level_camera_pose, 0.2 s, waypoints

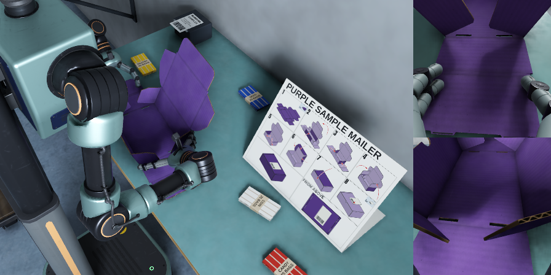R -136 1123 887, -52 53 67, 79 0 61, 126, tips 0 -102 126, 12 102 129, -12 100 130. L -312 1129 1174, 43 61 -67, -87 7 -49, 104, tips 0 61 145, 12 -59 146, -12 -60 146. Base. Camera 1150, 0 77 64, 100 0 0
R466781472448553567579500561126t500500500i500500500m500500500 L422782544543561433413507451104t500500500i500500500m500500500 B500500500

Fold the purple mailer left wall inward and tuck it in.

R462782473456553573586500552126i500501500m500502498 L422784544543561434413507450103 B500499500
